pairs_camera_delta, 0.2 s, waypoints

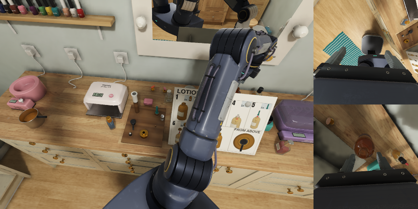R 413 -102 777, 0 61 79, 74 -53 41, 60. L -424 72 312, 0 61 79, 74 -53 41, 110. Base. Head -42 53. Camera 749, 0 -60 -80

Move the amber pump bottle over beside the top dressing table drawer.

R: position x=-5 y=+16 z=+15 rotation rx=+0.1 ry=+0.1 rz=-0.1 | L: position x=+0 y=+0 z=+0 rotation rx=+0.1 ry=+0.0 rz=+0.0 | base forward=+0 left=+0 turn_left=+0.0
